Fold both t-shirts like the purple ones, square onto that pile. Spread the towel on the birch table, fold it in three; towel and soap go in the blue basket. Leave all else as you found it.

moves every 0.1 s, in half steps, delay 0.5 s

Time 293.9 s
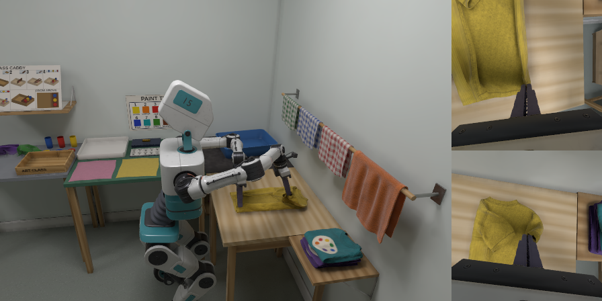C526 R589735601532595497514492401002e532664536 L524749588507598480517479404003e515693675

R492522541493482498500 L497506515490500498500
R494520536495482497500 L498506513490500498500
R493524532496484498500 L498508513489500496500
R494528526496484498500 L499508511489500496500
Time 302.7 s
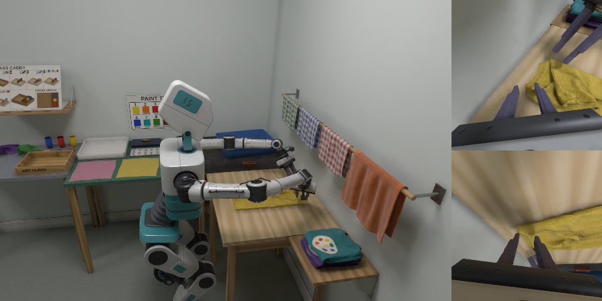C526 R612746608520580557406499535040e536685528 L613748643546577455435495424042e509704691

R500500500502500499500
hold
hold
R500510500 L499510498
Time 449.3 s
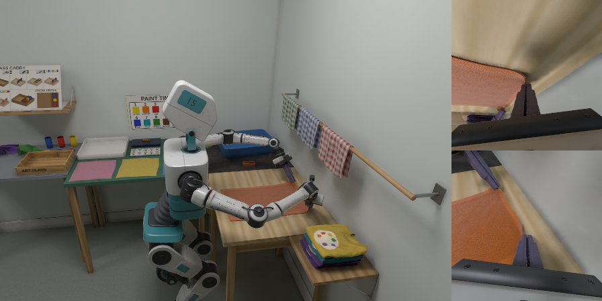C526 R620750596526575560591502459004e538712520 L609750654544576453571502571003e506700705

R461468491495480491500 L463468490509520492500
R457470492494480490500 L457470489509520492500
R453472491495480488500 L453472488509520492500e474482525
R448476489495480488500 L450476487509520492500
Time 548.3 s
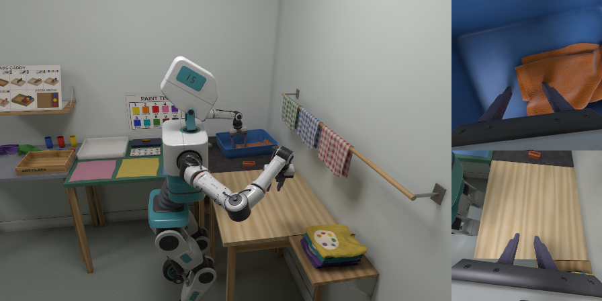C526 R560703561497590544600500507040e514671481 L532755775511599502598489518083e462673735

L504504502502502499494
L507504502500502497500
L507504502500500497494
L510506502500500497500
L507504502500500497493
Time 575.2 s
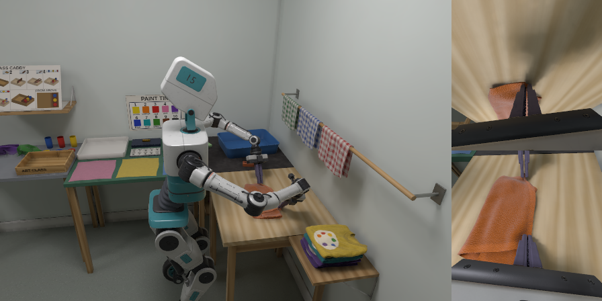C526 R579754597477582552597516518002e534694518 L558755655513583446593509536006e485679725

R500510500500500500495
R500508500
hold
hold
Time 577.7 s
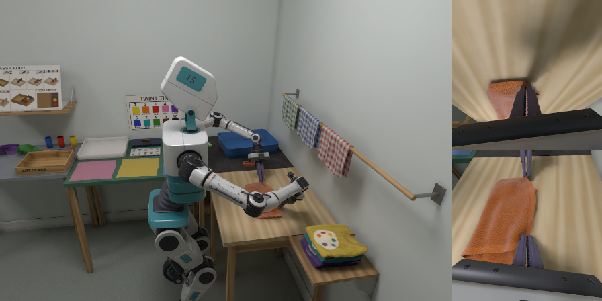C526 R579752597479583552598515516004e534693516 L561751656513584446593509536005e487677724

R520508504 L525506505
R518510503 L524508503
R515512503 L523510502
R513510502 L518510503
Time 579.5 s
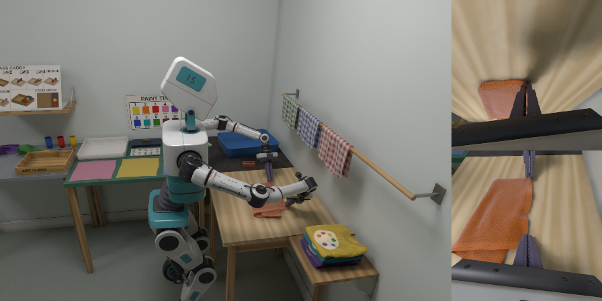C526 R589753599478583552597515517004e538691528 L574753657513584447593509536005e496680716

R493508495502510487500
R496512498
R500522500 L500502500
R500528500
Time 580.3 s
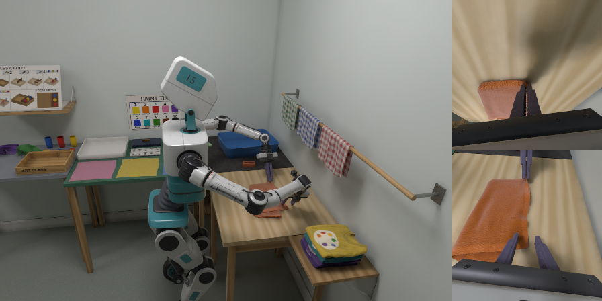C526 R589751599490584554599505510044e535692517 L574753657513584447593509536005e496680716

hold
hold
R500506500500500500494
hold
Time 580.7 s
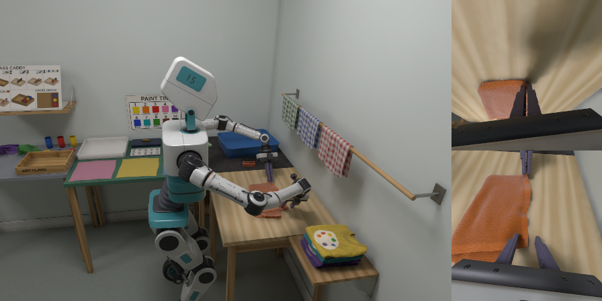C526 R589755599490583554599506510045e535694518 L574753657513584447593509536005e496680716

hold
hold
R500508500499500498494
R499506498
R496506498498500501494
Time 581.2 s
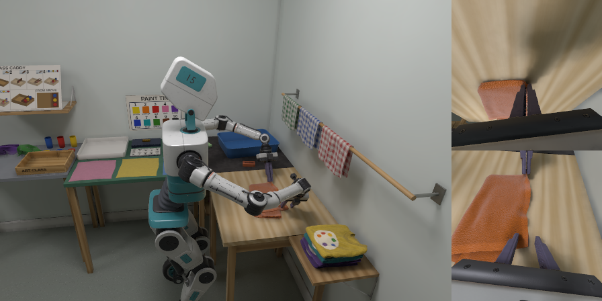C526 R589755599490583554599505511045e535694518 L574753657513584447593509536005e496680716

R493508498
R493508498498498501492
R492508499500498503500
R493510498500498503495
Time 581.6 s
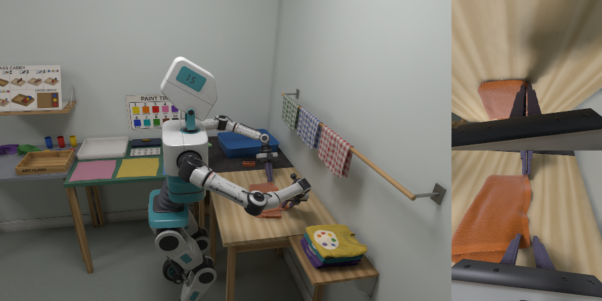C526 R588755599490583554599505511033e535694518 L574753657513584447593509536005e496680716

R490510498
R490510498497500500494
R490510498
R492510497498500501497
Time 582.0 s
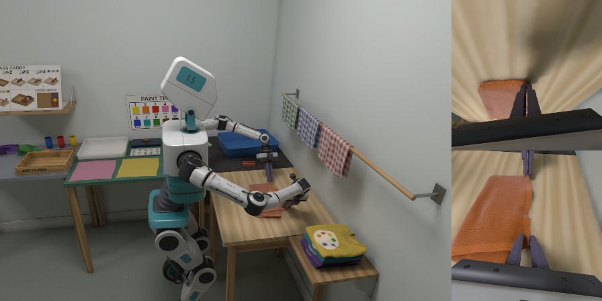C526 R587755599489583554599506511019e534694518 L574753657513584447593509536005e496680716

R490508498
R490510498
R490510498
R492510497
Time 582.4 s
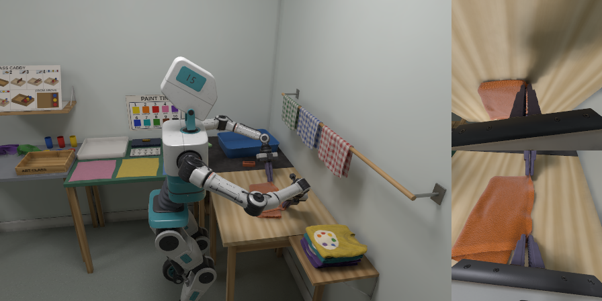C526 R586755599488583554599507512008e534694517 L574753657513584447593509536005e496680716

R493510498498498501490
hold
hold
R493494498497502500500 L497490500500500497500
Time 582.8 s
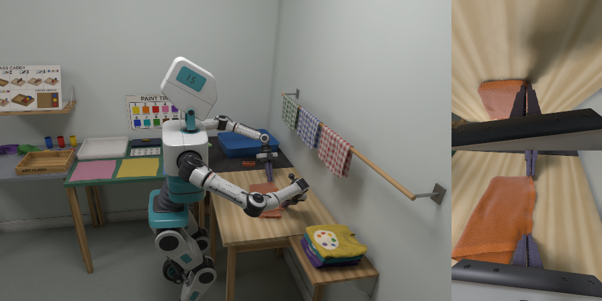C526 R585755599488583554599507512004e534694516 L574753657513584447593509536005e496680716

R490480498499504498500 L493478501
R489466499502504496500 L488468502499502496500
R490458501503504497500 L487466500499502496500e481478518
R490456501503506497500 L486464499500502494500
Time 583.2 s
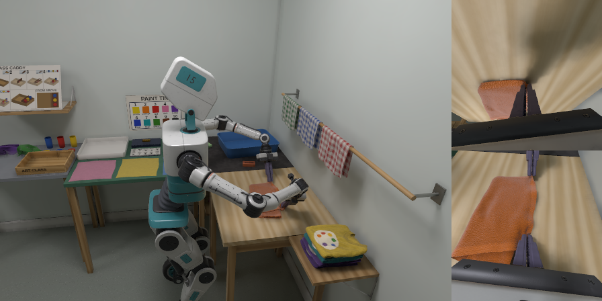C526 R584755598488583555599507512003e533694516 L574753657513584447593509536005e496680716

R487454500502506496500 L483462499500502494500
R486450499503506495500 L483458499499502493500
R485448497503506495500 L482454497499502493500
R483446496503504495500 L482450497499502493500
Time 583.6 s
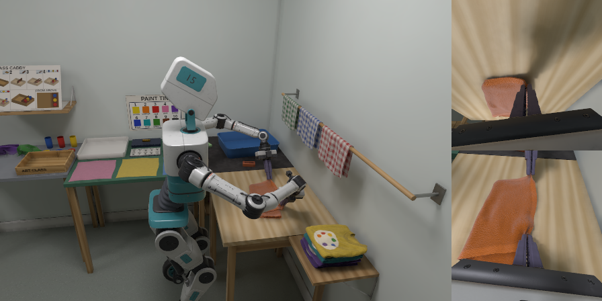C526 R582750598491583555599505509003e532693512 L572747657515583446593506535005e493678719

R482444497505502493500 L479448497498502491500
R479442497506500492500e487476469 L476446494499500490500
R475440495505500490500 L475444492499500490500
R474440494505500490500 L474440494498502488500
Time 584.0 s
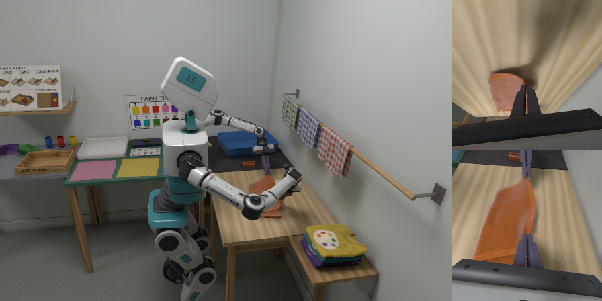C526 R579739598497582557600501505003e531690506 L569739657518582446594501534005e489674723

R474438494507498489500 L472438492498502488500
R471436493508498491500 L471436491498502488500e463476515
R469436492507498489500 L471436491498502488500
R468434490507498489500 L471434491498500488500
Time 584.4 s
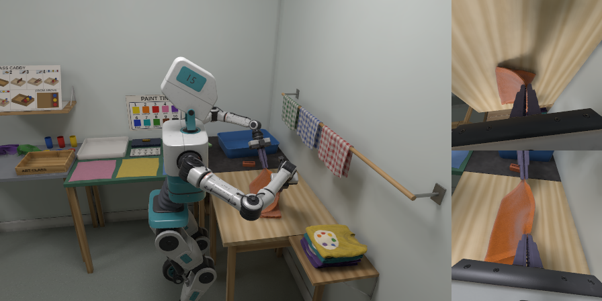C526 R575726597503580559600495503003e528685499 L564727656524580446594494534005e482670727

R468434490507498489500 L471432491498500488500
R471434491507498489500 L470432489497502487500
R472434492507498489500 L471432491497502487500
R471432493505498490500 L471432491498502488500
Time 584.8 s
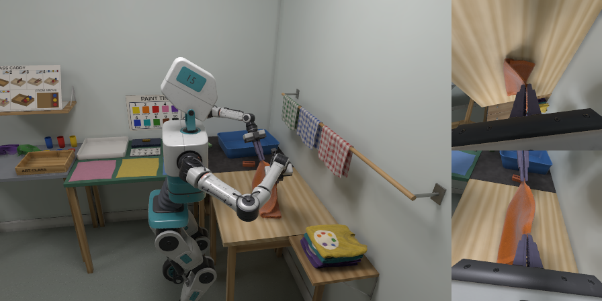C526 R569712596509577563599486502003e524681493 L558713654531577445593486533005e474665731

R472432492506498492500e486472486 L471432491498504488500
R474432494508496491500 L474432491497504490500
R472434492508496491500 L474432491497504490500
R475434492508496491500 L474434491497504490500
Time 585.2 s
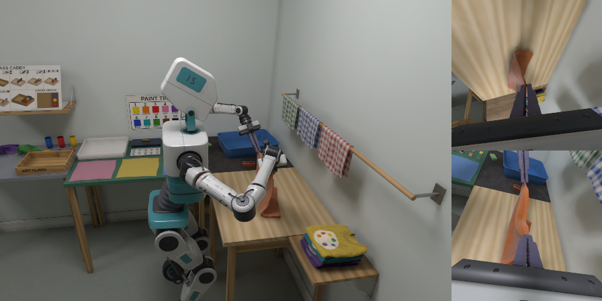C526 R562698594515573567597477503003e520676487 L551698652538573443592477533005e466662734

R475432492508496491500 L474432491497504490500
R474434494506496492500 L474436491497504490500
R475436492506496492500 L475438490497504490500
R475440492506496492500 L477438491497504490500
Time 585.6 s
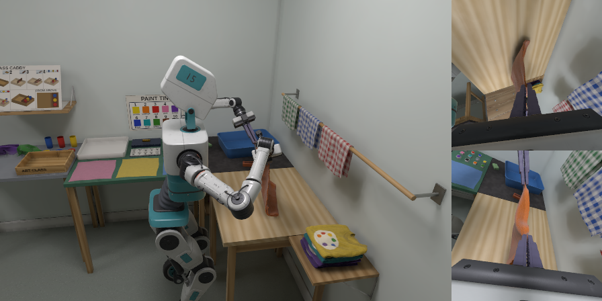C526 R556683592519568571595470503003e516671483 L545683650543568441590470532005e460659735

R475442492506498492500 L477440491497504490500
R476442494506498492500 L477444491498502491500
R478446495506498495500 L478448493496502493500
R479450494506498495500 L478448493495502494500
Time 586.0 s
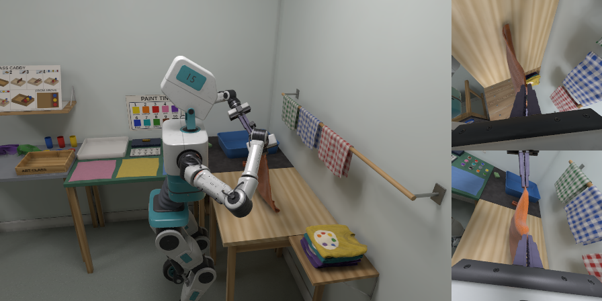C526 R550668590522563574593464504003e514667481 L539668649547563439588463530005e457657736

R479450494506498495500 L479450494495502494500
R479454494506498495500 L479454491498502494500
R480458496506496495500 L481458493498502494500
R483460496505498496500 L484460493498502494500
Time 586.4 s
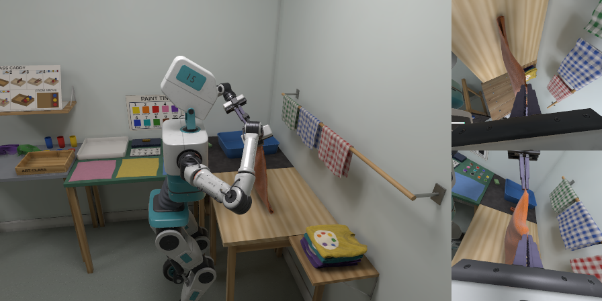C526 R545655589524558578591458503003e513664480 L534655647551558436586458529005e455655736

R483462496505498496500 L485464495496502495500
R485466495505498496500 L485468495496502495500
R488472495505500496500 L486472496498502494500
R493484498 L493482498
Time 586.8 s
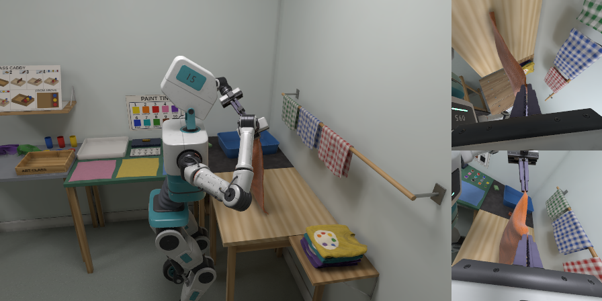C526 R540644587525554580589455503003e513661480 L529644645552554434584455529005e455653736

hold
hold
R500500500
hold
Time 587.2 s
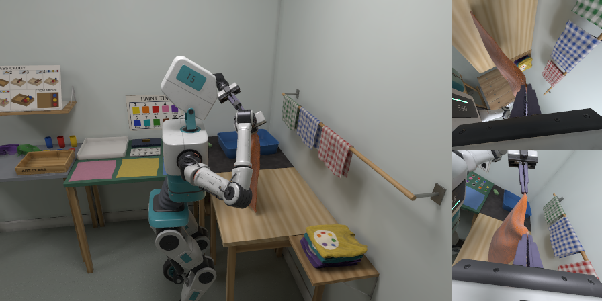C526 R536637586525551582588452503003e513659481 L526637644553551432583452529005e455651735

hold
hold
hold
hold
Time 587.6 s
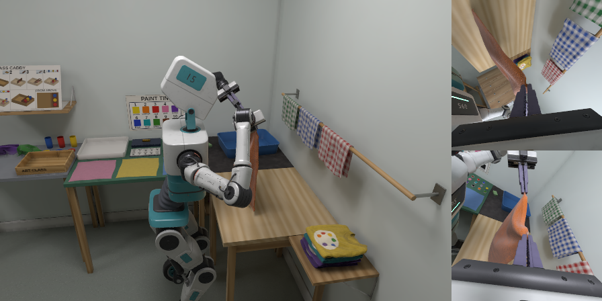C526 R536635586526550583587452502003e513658481 L525635644553550432582451529005e455651735

hold
hold
hold
hold
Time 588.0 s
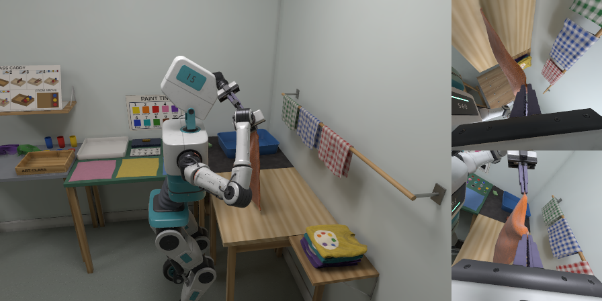C526 R536635586526550583587452502003e513658481 L525635644553550432582451529005e455651735

hold
hold
hold
hold
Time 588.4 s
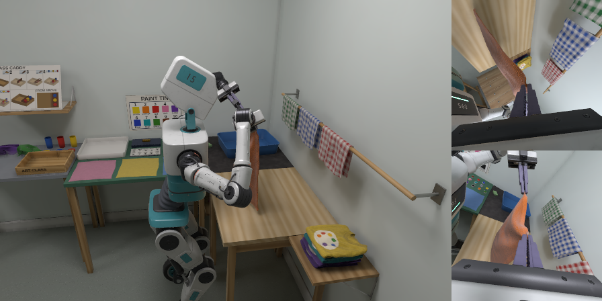C526 R536635586526550583587452502003e513658481 L525635644553550432582451529005e455651735

hold
hold
hold
hold
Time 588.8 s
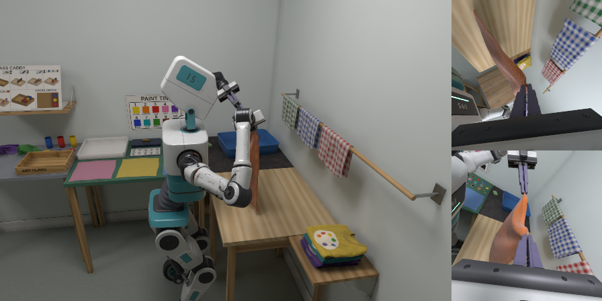C526 R536635586526550583587452502003e513658481 L525635644554550432582451529005e455651735

hold
hold
hold
hold
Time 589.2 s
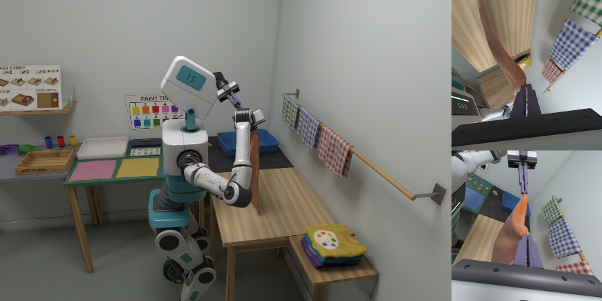C526 R536635586526550583587452502003e513658481 L525635644554550432582451529005e455651735

hold
hold
hold
hold
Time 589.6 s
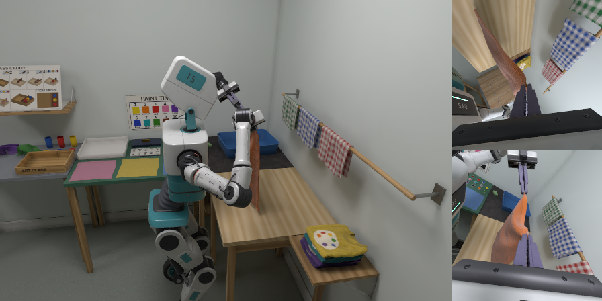C526 R536635586526550583587452502003e513658481 L525635644554550432582451529005e455651735

hold
hold
hold
hold
